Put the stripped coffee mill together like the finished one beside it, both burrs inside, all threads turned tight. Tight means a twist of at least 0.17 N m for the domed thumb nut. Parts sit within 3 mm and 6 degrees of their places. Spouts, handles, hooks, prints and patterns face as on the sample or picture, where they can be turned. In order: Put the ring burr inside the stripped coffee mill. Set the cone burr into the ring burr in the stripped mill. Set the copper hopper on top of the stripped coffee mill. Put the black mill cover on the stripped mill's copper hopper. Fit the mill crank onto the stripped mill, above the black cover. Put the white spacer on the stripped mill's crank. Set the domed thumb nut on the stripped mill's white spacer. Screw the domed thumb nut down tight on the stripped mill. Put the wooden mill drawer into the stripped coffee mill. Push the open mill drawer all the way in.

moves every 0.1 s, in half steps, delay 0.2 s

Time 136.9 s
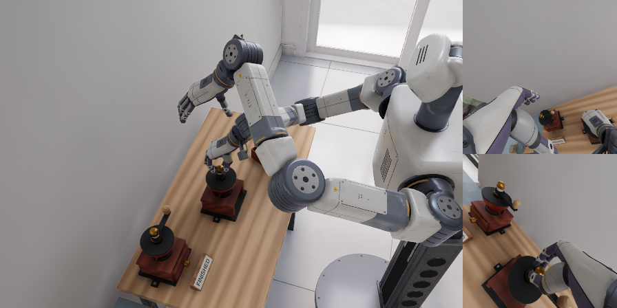C549 R475782478500600499400500508003t528544620i523560624m505564624r490543556l478542551e556767529 L473696458500600500600500493096t515512623i521394624m504394625r487393622l472396602e524681385

R507498510501514499500t491507498i499491497m501489496
R507500510501518499500
R507500510501526499500t491507497i499490496m500487495
R507502510501536499500
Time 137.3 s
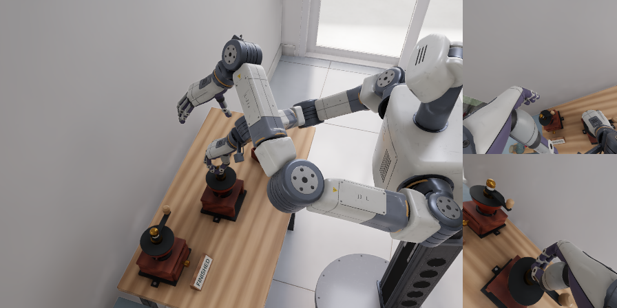C549 R475781478500600499402500518000t528552617i523558624m506564625r490543556l478542551e555768526 L473696458500600500600500493096t515512623i521394624m504394625r487393622l472396602e524681385

R507502510501540499500t491506498i498489497m499485495
R509502511501542499500
R510502510501544499500t491507497i498489496m499485494
R510504510501542499500t491509496i498488495m499484493
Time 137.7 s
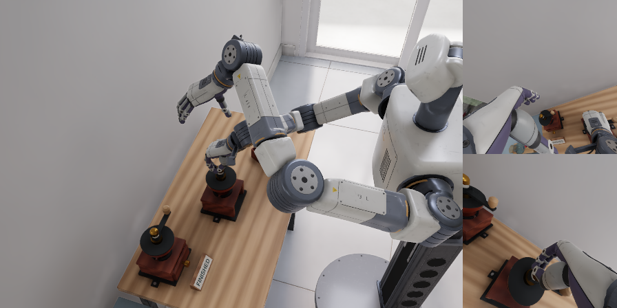C549 R475781478500600499408500540000t527552617i523558624m506564625r490543556l478542551e553768522 L473697459500600500600500493096t515512623i521394624m504394625r487393622l472396602e524681385

R510504510503526497500
hold
hold
R504498504500500500500
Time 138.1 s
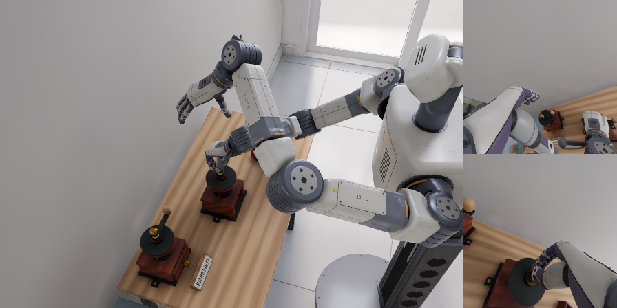C549 R474781478499600500419500559000t527552618i523556624m505563626r490543556l478542551e551769516 L473697458500600500600500493096t515512623i521394624m504394625r487393622l472396602e524681385

hold
Ri499489496
Rt493510495
R503498500500500500500
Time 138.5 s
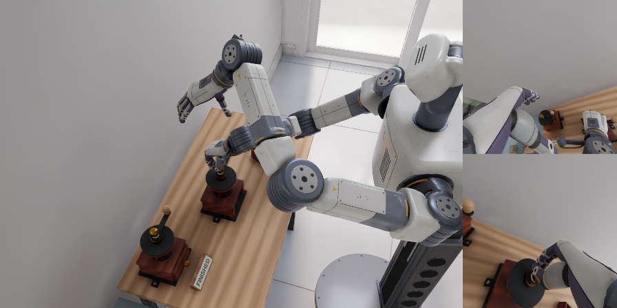C549 R474781479499600499419499559000t526552618i522557624m505561625r490543556l478542551e550768515 L473697459500600500600500493096t515512623i521394624m504394625r487393622l472396602e524681385

hold
Rt493509495m500486494
hold
R501498499500500500500i498488496
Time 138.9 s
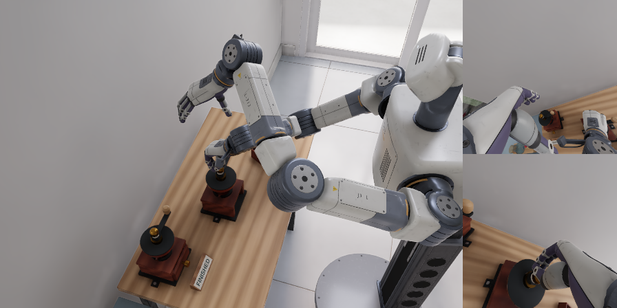C549 R473781479498600499419499559000t525552618i523558625m505560625r490543556l478542551e550768515 L473696459500600500600500493096t515512623i521394624m504394625r487393622l472396602e524681385

Rt493508495
Ri498488496
Rt495507494
Ri498489496
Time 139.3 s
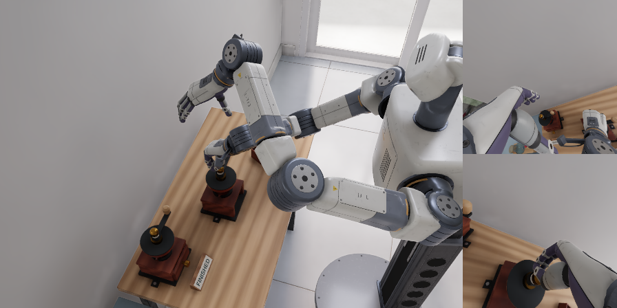C549 R473781479498600499419499559000t524552617i523558625m506557625r490543556l478542551e550768515 L473697459500600500600500493096t515512623i521394624m504394625r487393622l472396602e524681385

Rt495504496i499491497m500491495
Rt493490502i500502500m500500498r500498504l500500501
Rt492473505i502514502m500511500r500496505l501498505
R507498496t492468505i501518502m500516501r500498509l501498507
Rt492467506i501515501m501515501l501498506
Rt492470507i500506500m500507501r500501503l500499504
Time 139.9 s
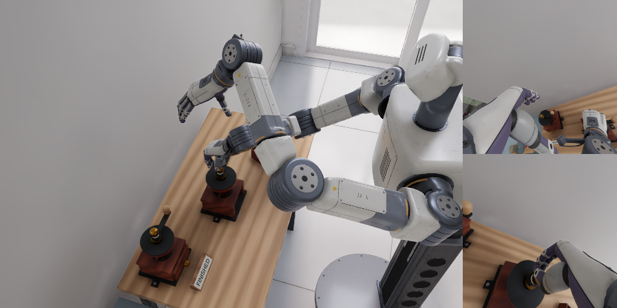C549 R473780479498600499419499559005t522545616i523566627m506563624r490540560l479540554e550768515 L473696459500600500600500493096t515512623i521394624m504394625r487393622l472396602e524681385

Rt492473505i500501499r500500502
Rt498495502
Rt501505501i500499499
Rt502509501
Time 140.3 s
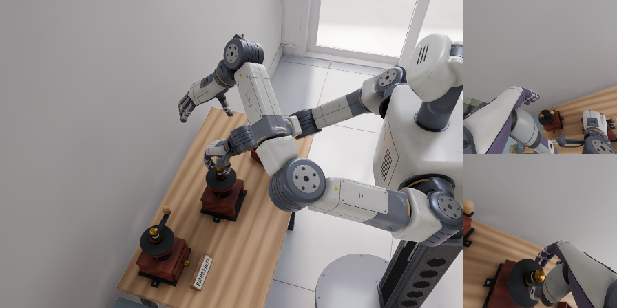C549 R474781479498600499419499559049t513510623i523575627m506574625r490540566l479539560e550768515 L474696459500600500600500493096t515512623i521394624m504394625r487393622l472396602e524681385

R504500501501496499500t502506500
R513504504501486496500
R516508507501476496500t500502500
R510506504501472499500i500499500
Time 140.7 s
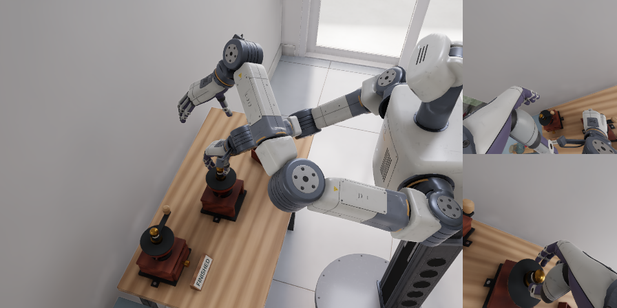C549 R474781479499600499419499558041t515518624i523574626m506574625r490540566l479539560e550768516 L474696459500600500600500493096t515512623i521394624m504394625r487393622l472396602e524681385

R501500501500470500500
R500498500499464501500
R500500500499460501500
R500500500500460500500
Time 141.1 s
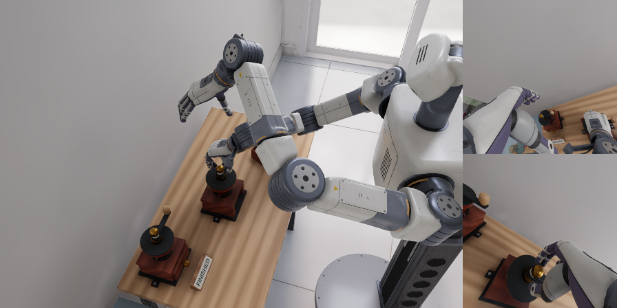C549 R476781480500600500408500539039t515520624i523574626m506574625r490540566l479539560e554769522 L474696459500600500600500493096t515512623i521394624m504394625r487393622l472396602e524681385

R500500500500460500500
R500500500500460500500
R500502500500458500500
R500500500499460499500
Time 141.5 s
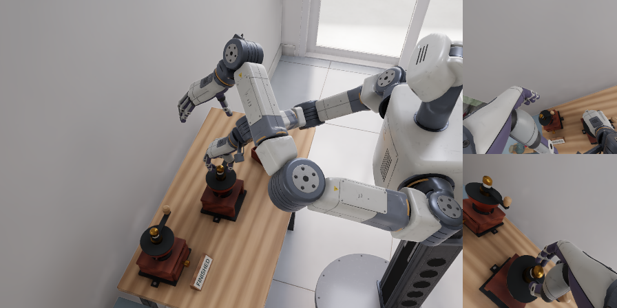C549 R476781479500600500401500510039t515520624i523573626m506574625r490540566l479539560e557768528 L474696459500600500600500493096t515512623i521394624m504394625r487393622l472396602e524681385

R499500501499460499500
R499498501499460501500
R501500501499460501500
R501500499500460500500
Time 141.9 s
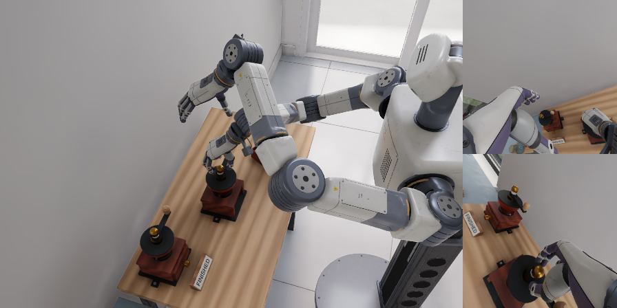C549 R476782479501600500402501481039t515520624i523573626m506574625r490540566l479539560e558766533 L474696459500600500600500493096t515512623i521394624m504394625r487393622l472396602e524681385

R500500500500460500500
R500500500500460500500
R500500500500460500500
R499500501500460500500
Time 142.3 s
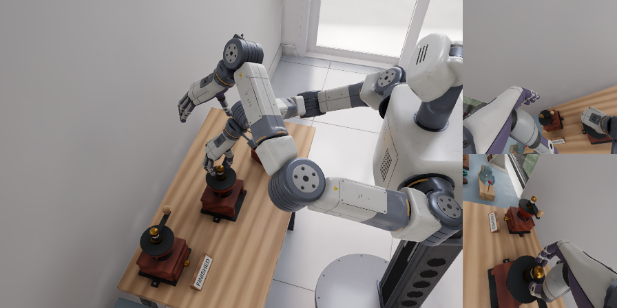C549 R476782479500600500412500453039t515520624i523573626m506574625r490540566l479539560e558764537 L474696459500600500600500493096t515512623i521394624m504394625r487393622l472396602e524681385

R499500501499460501500
R500500500497466500500
R500498500499470499500
R500498500500472500500
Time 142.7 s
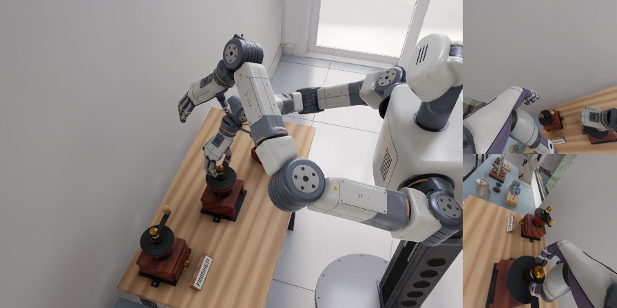C549 R476782480499600500429500430039t515520624i523573626m506574625r490540566l479539560e557761538 L474696459500600500600500493096t515512623i521394624m504394625r487393622l472396602e524681385

R500500500500478500500
R500500500500488500500
hold
hold
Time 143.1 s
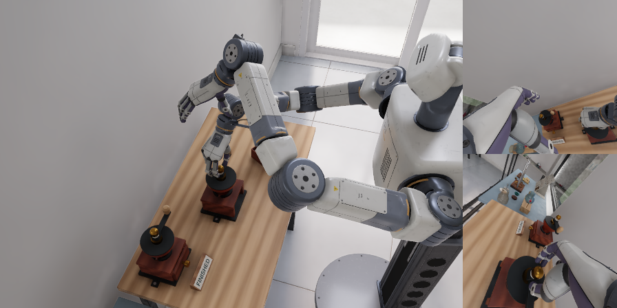C549 R476781480500600500442500419039t515520624i523573626m506574625r490540566l479539560e555760537 L474696459500600500600500493096t515512623i521394624m504394625r487393622l472396602e524681385

Rt500504500i500493500m500495500
R500502500
Rt500504500i500493499m500495499
Rt500504500i500493499m500495500
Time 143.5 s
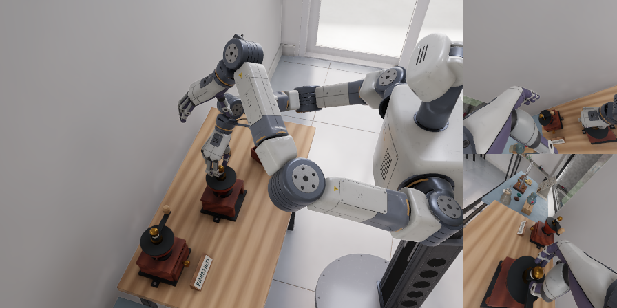C549 R476781480500600500443500418034t515522624i523570626m506571626r490540566l479539560e555760537 L474696459500600500600500493096t515512623i521394624m504394625r487393622l472396602e524681385

Rt500504500i500494500m500495500
Rt500504500i500498500m500496500
Rt500504500i500501500m500495500
Rt501500500i500499500m500499500
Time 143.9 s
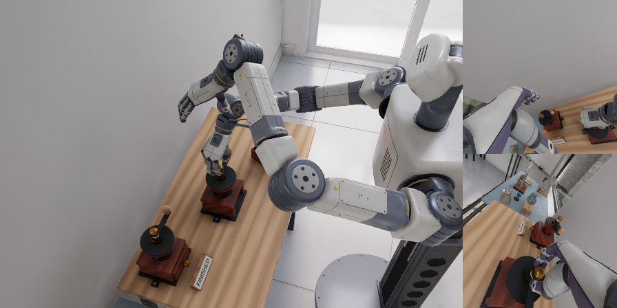C549 R476781479500600500443500418022t515527624i524563626m506565625r490540566l479539560e555760537 L474696459500600500600500493096t515512623i521394624m504394625r487393622l472396602e524681385

Rt501510498i499492498m500495498r500500499l500500499
Rt502518495i499488497m500491496r500500497l501500497
Rt501519494m500490495
Rt501520494i498488497m500489496r500500497l501501497
Rt501520493i498488496r500500497l501501497
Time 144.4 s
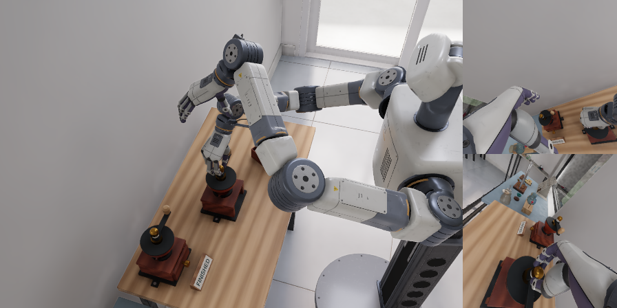C549 R476781479500600500443500418019t515529624i524562626m506564625r490540564l479539558e555760537 L474696459500600500600500493096t515512623i521394624m504394625r487393622l472396602e524681385

Rt501521493r500500497
R501500501501504499500t502525491i497485494m499487494r500500497l500500498
R501500501501522499500t502527490m499486494r500500497l500500498
R501500501501544501500l500500498
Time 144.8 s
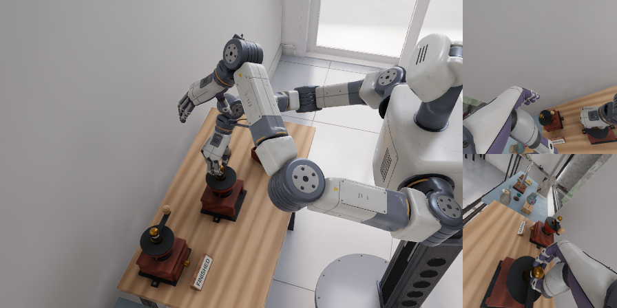C549 R476781479500600500443500418018t516529624i525561626m506563625r490540561l479540555e555760537 L474696459500600500600500493096t515512623i521394624m504394625r487393622l472396602e524681385

R500500503501556501500i497485495r500501498l500501498
R499500501500558500500t505527490r500501498
R499500501500550500500
R499500504500544500500t510527490m500485493r500501499l500501499
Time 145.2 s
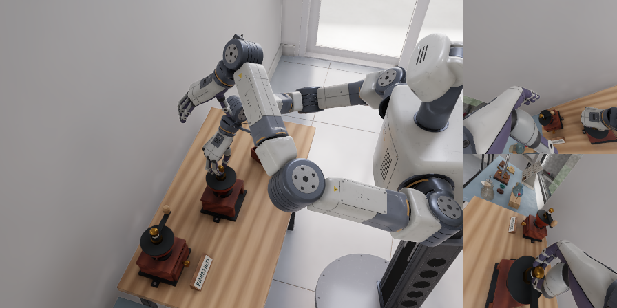C549 R476782479500600500424500436017t511530624i525561625m505564625r490540558l479540552e557762538 L474696459500600500600500493096t515512623i521394624m504394625r487393622l472396602e524681385

R499500504500542500500
R499500504501542499500t514527490m500483492r499501499
R499500504503532500500
R499500504503522500500t517527490r499502499
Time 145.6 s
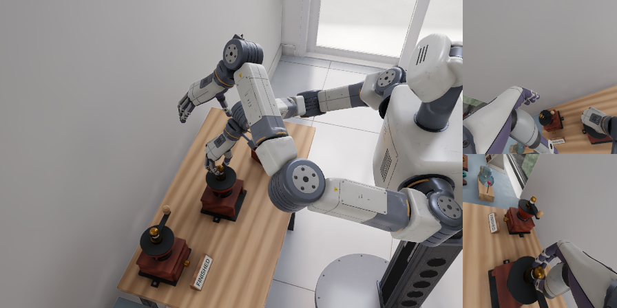C549 R476782479500600499406500467016t506530623i525559625m506565626r490542557l478541551e558765535 L474696459500600500600500493096t515512623i521394624m504394625r487393622l472396602e524681385

R500500506500516500500
R499500507500516500500
R499500510501516499500t504524490m498481491
R500500511501518499500t495517493i497488495m498478490
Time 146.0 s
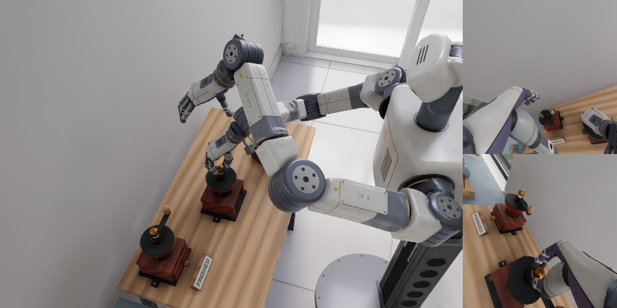C549 R476782478500600499402499482012t521534623i524557625m507565626r489543556l478542551e558766533 L474696458500600500600500493096t515512623i521394624m504394625r487393622l472396602e524681385

R504498513501526499500t493511496m499484494e494498494
R507500513501536499500
R507500513501540499500
R506500511501542499500
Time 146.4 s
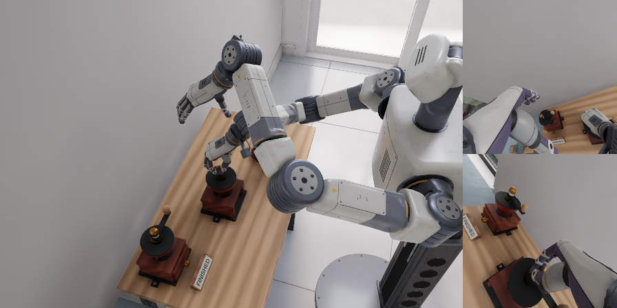C549 R475781478500600499400500494000t526546619i523555624m508562625r489543556l478542551e557767531 L473697458500600500600500493096t515512623i521394624m504394625r487393622l472396602e524681385

R506500514501542499500t493510495
R509502514503542497500
R509502514503544497500t494511495i498488496m497482493
R509500514503542497500m497482492
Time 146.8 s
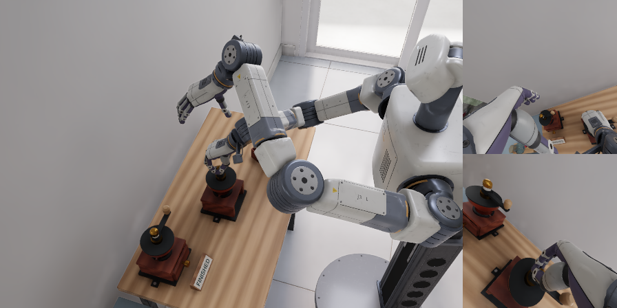C549 R475781478499600499403499526000t525548619i523553624m508563626r489543556l478542551e554768524 L473697458500600500600500493096t515512623i521394624m504394625r487393622l472396602e524681385

R510500513501532499500t494511495m497481492
R510502513501522499500t494513494i497487494m498480491
R513502513503516497500
R513502510501514496500i496486494
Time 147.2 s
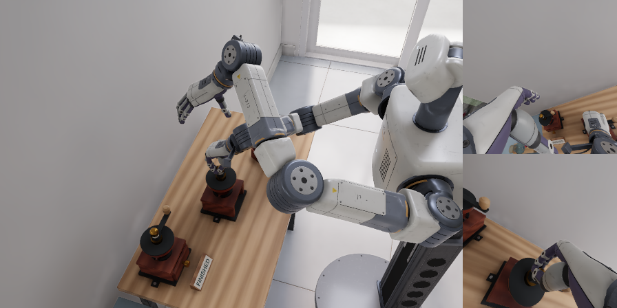C549 R474781478499600499412499547000t525547619i524554625m507563627r489543556l478542551e552769519 L473697458500600500600500493096t515512623i521394624m504394625r487393622l472396602e524681385

R511504508501514496500
R511504508500514497500
hold
R516502507503504497500
